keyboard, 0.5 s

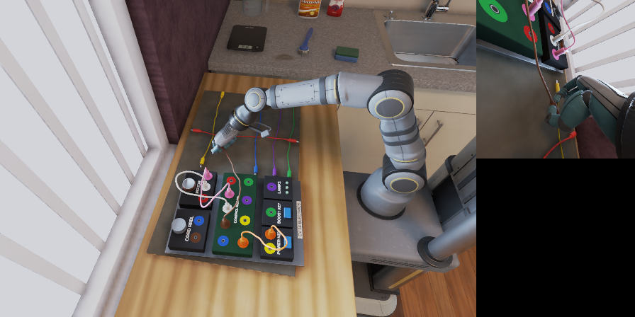R -56 687 567, -15 96 23, -84 0 -55, 3, tips 14 27 90, 16 47 92, 5 38 53. Base. Camera 1623, 0 79 61, 100 1 0

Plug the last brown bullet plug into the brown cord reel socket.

> x3 thumb 0 -7 4 index -2 7 5 middle 0 0 -1
